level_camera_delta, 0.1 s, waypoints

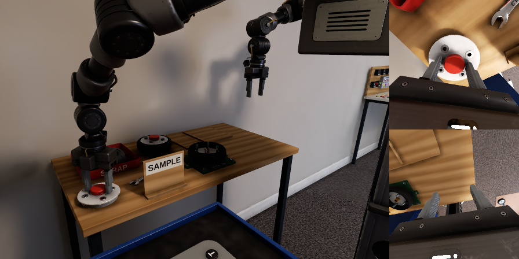R 279 188 1141, 0 100 0, 80 0 60, 70. L -272 380 630, 0 100 0, 98 0 -19, 55. Base. Camera 1255, 0 30 95, 100 -1 0

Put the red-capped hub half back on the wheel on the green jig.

R500500500501500501500 L500503499500499500500 B500500499
